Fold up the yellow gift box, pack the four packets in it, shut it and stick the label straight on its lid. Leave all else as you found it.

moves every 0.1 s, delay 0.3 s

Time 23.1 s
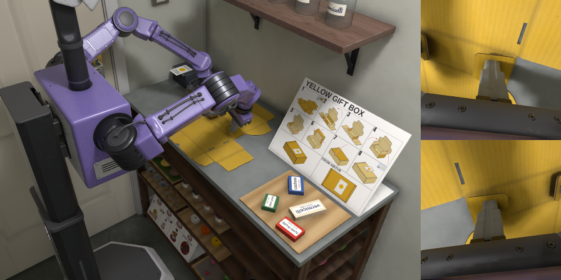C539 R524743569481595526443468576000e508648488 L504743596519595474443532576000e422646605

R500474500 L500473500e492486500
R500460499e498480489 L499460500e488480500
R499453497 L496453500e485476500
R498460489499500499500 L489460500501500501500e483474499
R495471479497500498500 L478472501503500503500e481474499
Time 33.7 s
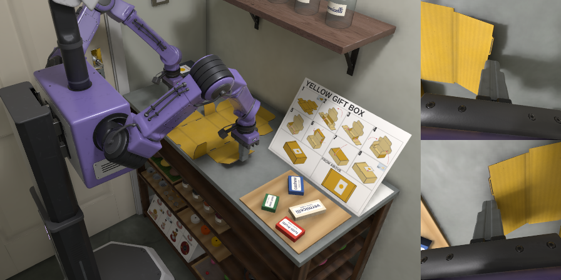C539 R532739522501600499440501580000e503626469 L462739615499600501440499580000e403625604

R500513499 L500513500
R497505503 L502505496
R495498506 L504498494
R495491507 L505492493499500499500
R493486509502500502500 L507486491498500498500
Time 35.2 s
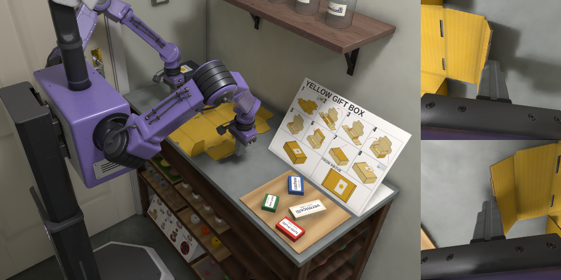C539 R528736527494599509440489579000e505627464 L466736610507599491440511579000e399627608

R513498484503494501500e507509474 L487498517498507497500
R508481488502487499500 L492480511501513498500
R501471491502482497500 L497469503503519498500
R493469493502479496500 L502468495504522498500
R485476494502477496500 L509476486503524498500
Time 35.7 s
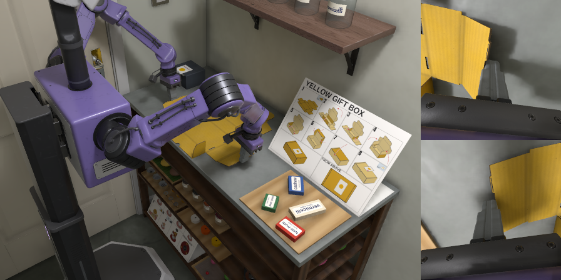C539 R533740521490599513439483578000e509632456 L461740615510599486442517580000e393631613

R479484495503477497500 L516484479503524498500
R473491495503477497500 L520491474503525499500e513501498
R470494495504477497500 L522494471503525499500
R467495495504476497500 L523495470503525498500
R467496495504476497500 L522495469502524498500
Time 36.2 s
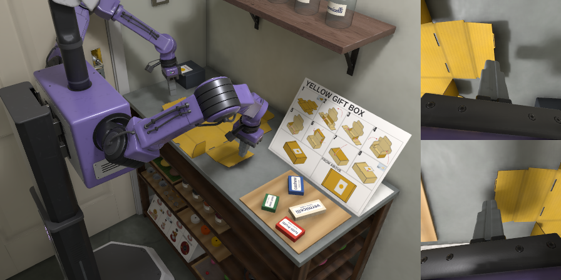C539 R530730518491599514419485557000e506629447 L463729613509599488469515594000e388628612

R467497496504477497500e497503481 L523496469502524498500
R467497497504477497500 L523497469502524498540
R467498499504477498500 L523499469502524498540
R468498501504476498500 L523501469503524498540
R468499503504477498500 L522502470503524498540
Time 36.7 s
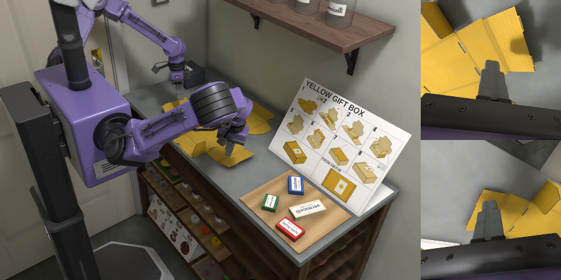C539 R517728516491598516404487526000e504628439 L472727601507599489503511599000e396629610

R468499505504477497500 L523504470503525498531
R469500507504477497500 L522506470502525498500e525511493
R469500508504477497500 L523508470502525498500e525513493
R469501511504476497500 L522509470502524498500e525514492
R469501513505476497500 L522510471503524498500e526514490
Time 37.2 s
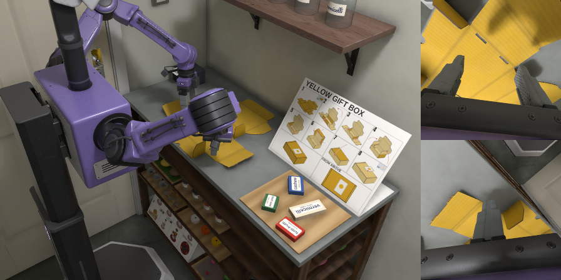C539 R504727517489598518401490493000e503629436 L481727589506599491537507593080e407631607

R470502514505476498500 L521512471503524498500
R470502515504477498500 L520514473502523498500
R472503515504479498500 L517520477502519498500
R476502513503482498500 L513527483501514498500
R484502509503488499500 L508532490
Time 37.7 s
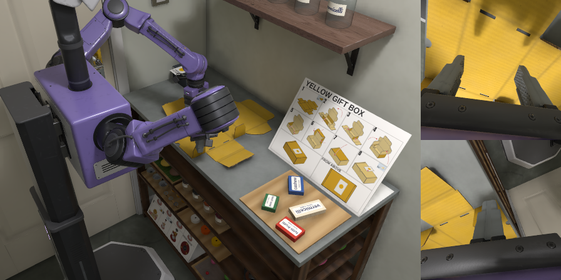C539 R491727521487597520408496460000e505629439 L490731577505600492567502574080e417636603

R491500505 L504532495
R496500502501498500500 L501527498
R499500500 L501521499
L500513499500500500500
hold
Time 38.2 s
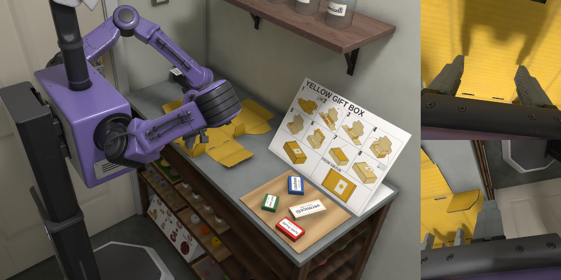C539 R483728526484597521420500440000e506630445 L496742570505600493580500560080e426644600

hold
hold
hold
hold
R501500501
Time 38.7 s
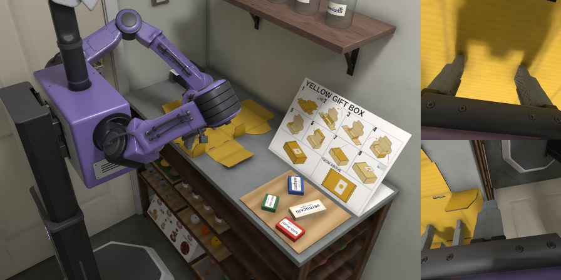C539 R482728526484597521420500440000e506629446 L496746570505600493580500560080e427646599

hold
hold
R501500501
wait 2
R500510503e504505507 L500506500
R500520505e507507515 L500507500
R500529507e508509523 L500509500
R501532508e508509526 L500510500
R503529508e507509523 L500511500
R505522507e506509517 L500512500
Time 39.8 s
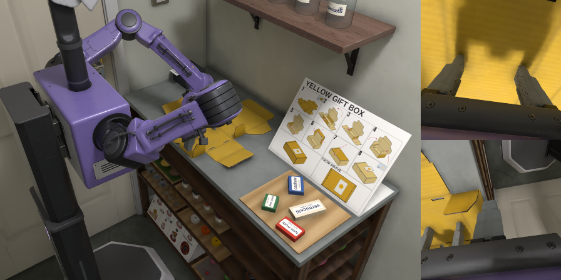C539 R482732527484597521420500440000e507631447 L496746570505600493580500560080e427646599

R507511506
R507501505
R507492505
R507488506
R509485507
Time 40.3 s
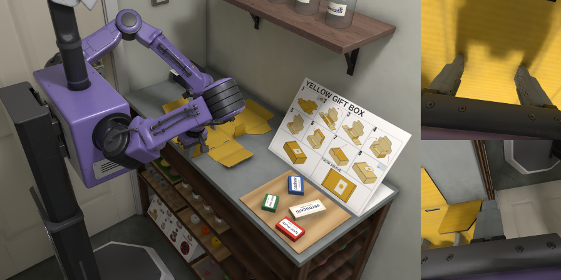C539 R483741529484597521420500440000e510634456 L496746570505600494580500560080e428646599

R512483509
R516482512
R520483515
R524485518
R527488520
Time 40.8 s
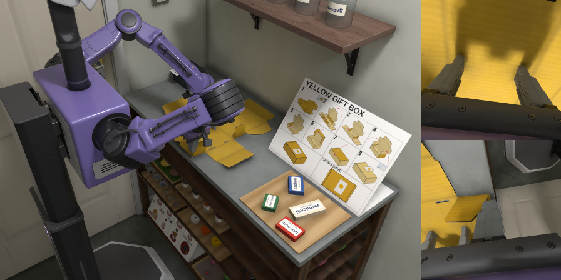C539 R486735531484597521420500440000e510634454 L496746570505600494580500560080e428646599

R530493522
R531499522e506511510
R529504520e506512512
R525508517e506513512
R519512514
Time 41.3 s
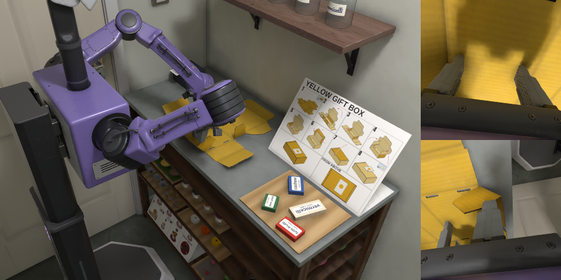C539 R494730538484597521420500440000e510634454 L496746570505600494580500560080e428646599

R514513510
R509511506
L500510500
L500498500499500499500e495501506
R502508500 L500484501498500498500e488493509
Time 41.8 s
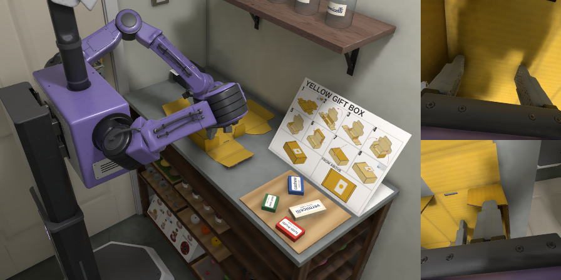C539 R502731544484596521420500440000e512639458 L496746570505600494580500560080e428646599

L500463501496501497500
L500446501496501497464
L499445499496501497500
L497454494496500498500
L492469485495500497500
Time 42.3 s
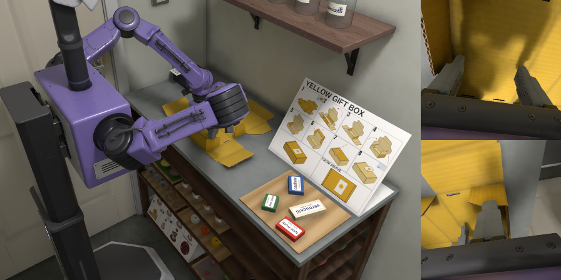C539 R503732544484596522420500440000e513639459 L496740570507599491580499560078e425645601

L486482475494500496500
L481493466494500496500e486491505
L479501463494500496500
L483512469495500497500
L490522478
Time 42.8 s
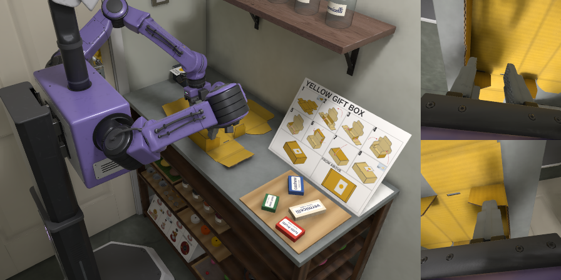C539 R503732544484596522420500440000e513639459 L492724565512598485580499560044e417636603

L496530487
L500531493499500500500
L501523497
hold
hold
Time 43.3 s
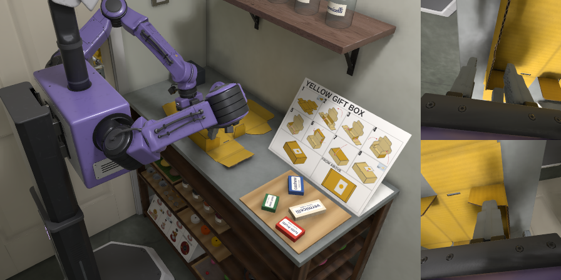C539 R503732544484596522420500440000e513639459 L487731554515597480580500560044e416635603

L501502501500500500460
L501501501500500500460
L501501501500500500467
hold
hold
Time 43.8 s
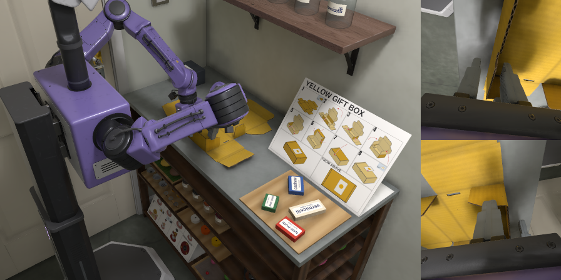C539 R503732544484596522420500440000e513639459 L487735554516597479580500560018e419637602

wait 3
R501506499499500499500
R501496499498500498500
R502486500496500497500 L500503500
R505479505495500498500
R510477510495500499500 L500505500
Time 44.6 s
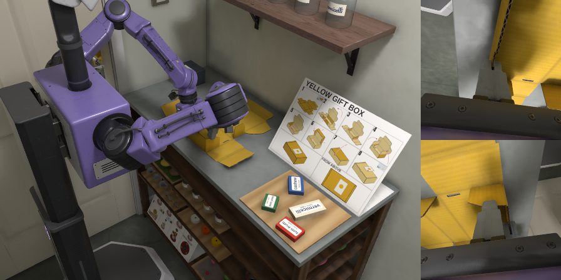C539 R503732544484596521420500440000e513639459 L487735554516597479579500561002e419637602

R519484519493500502500
R529491527492499505540 L500507500
R538496533491499507540
R543498536491499508540 L501508500
R546499535491500508533e497535555 L501509500
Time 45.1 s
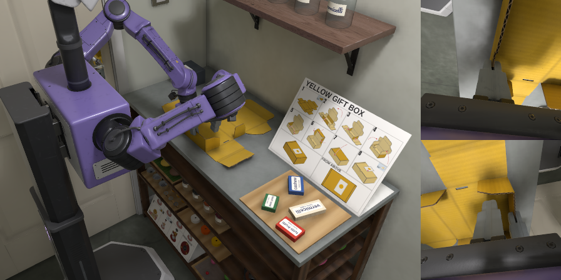C539 R507724548485598514420496440000e510636463 L487735554516597480580499560002e418637602

R546499534491500507500e492542558 L501510500
R541500528492500506500 L501511500
R533501522494500505500
R521501513496500503500
R512501507
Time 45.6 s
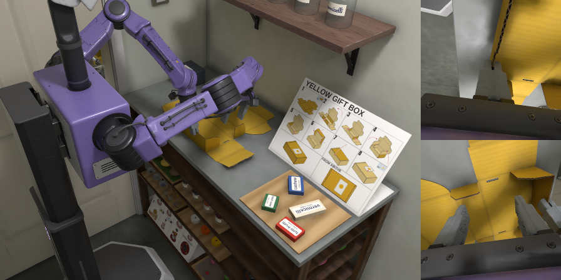C539 R524723561475597500422480441072e510647483 L487735554516597480580499560002e419637602

hold
hold
hold
hold
R503513501
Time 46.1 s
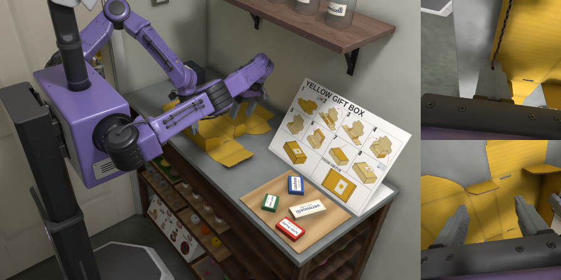C539 R530723566471596496423474442072e505658496 L487735554516597480580499560002e419637602

R503525501
R502536501
R502538501500499500500
R500534500
R498527498
R497515497
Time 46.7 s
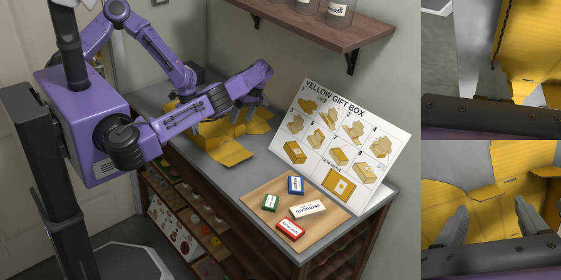C539 R531730566471596496423474442072e505661497 L487735554516597480580499560002e419637602

R496505496
R496496496
R496491496
R495487495
R492486494
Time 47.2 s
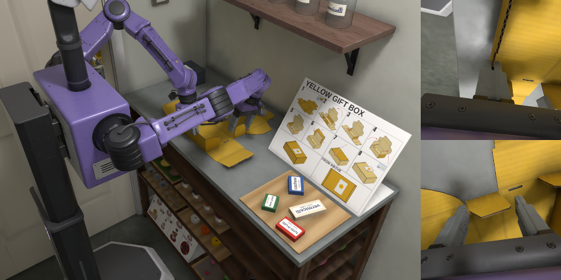C539 R529738565472596496423474442072e506664497 L487735554516597480580499560002e419637602

R489485491
R485486488
R481489485500500501500
R477492483501500500500e507477474
R476497481502500497500e507477470
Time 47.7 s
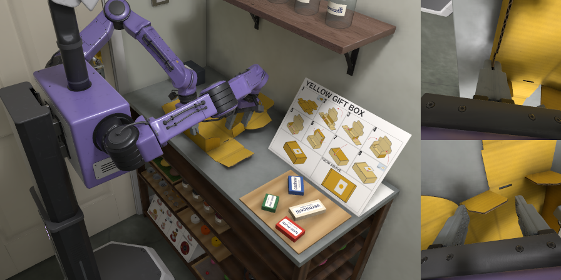C539 R526732562473596496423476442073e508657492 L487735554516597480580499560002e419637602

R475501481504500495500
R477507482505500494500
R479511484505500494500
R484513487504500495500
R488513490502500496500
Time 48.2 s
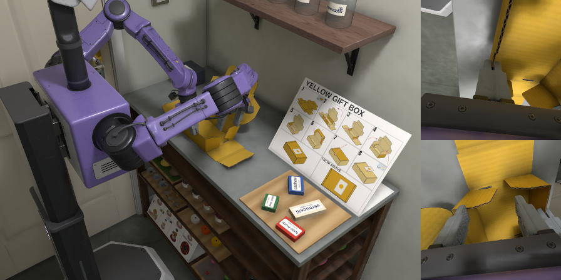C539 R517729556478597500421482441073e511647481 L487735554516597480580499560002e419637602

R493514493502500493500
R496515496501500490500
R499514498500500491500
R501512499499500495491
hold
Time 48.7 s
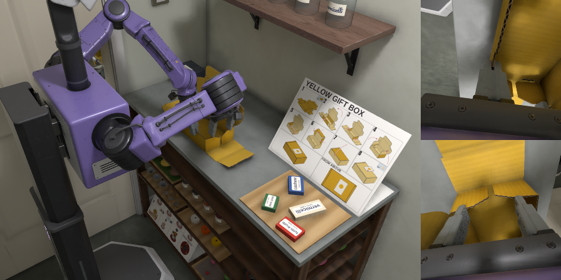C539 R511731551488599507420495440072e510640473 L487735554517597480580499560002e419637602

hold
hold
R503510500500500500493
hold
L500511499500501501538
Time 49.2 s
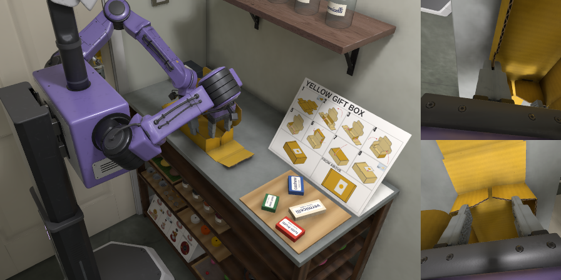C539 R511732551495600507420500440063e509637474 L487735554517597480580499560002e419637602

hold
hold
hold
L501498501
R502510499 L501486502
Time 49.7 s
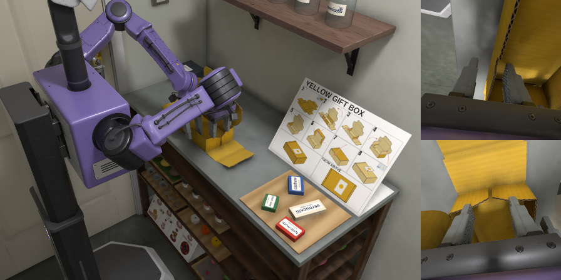C539 R511732551495600507420501440056e508637474 L487738553516597480580500560040e420638602

L501473504499499500500e486490505
L500465509499497501500e481487507
L497466515499493502500e478487508
L493475524499487503500
L489484531499482504500
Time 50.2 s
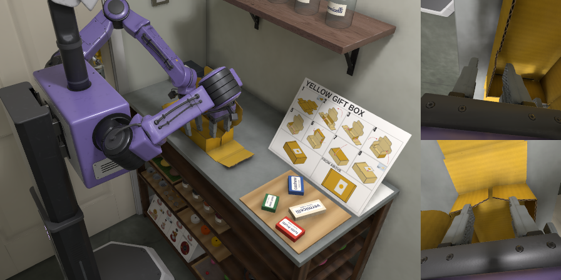C539 R511732551496600508420501440056e508637474 L487732554516597480580499560040e418636603

L487491537499478505500
L485495540499477505500
L484497541499476505500
L484498542499476505500e474493508
L484499542499475506500e475495508
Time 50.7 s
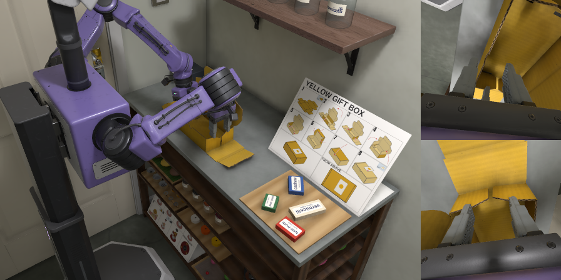C539 R511732551496600508420501440056e508637474 L483723565516597482565503576040e408631606

L484500542499475506500
L484500541499476505500
L483501541499476505500
L483502541499476505500
L482502541499476505500
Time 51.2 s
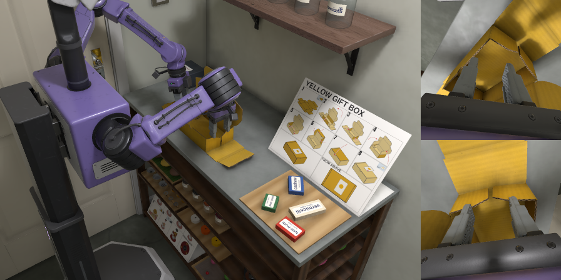C539 R511732551496600508420501440056e508637474 L475722582515598485535508593040e398628609

L482502541499476505500
L483502541499476505500e483499503
L483503541499476506500
L483504540499476506472
L484508538499475506500
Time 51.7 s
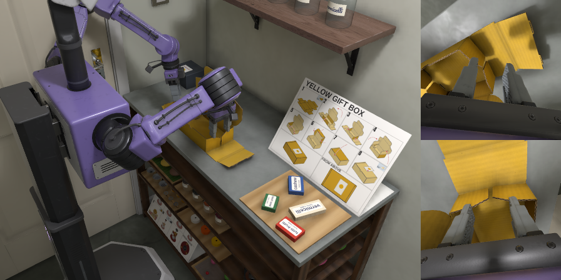C539 R511732551496600508420501440055e508637474 L467722598513598489501511599040e389626610

L486512536499475505500
L487518533499475505500
L489522530499476505500
L490526527499478505500e508508505
L492526522499480504500
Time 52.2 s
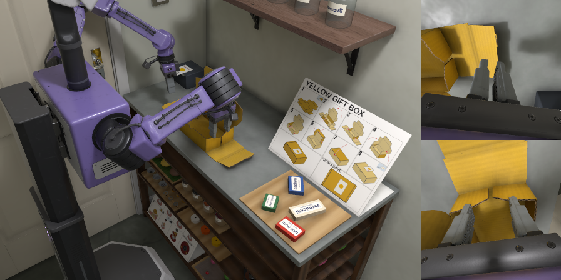C539 R511732551496600508420501440056e508637474 L460725614510599491466512593012e385626611

L496520515499486503500
hold
hold
hold
hold
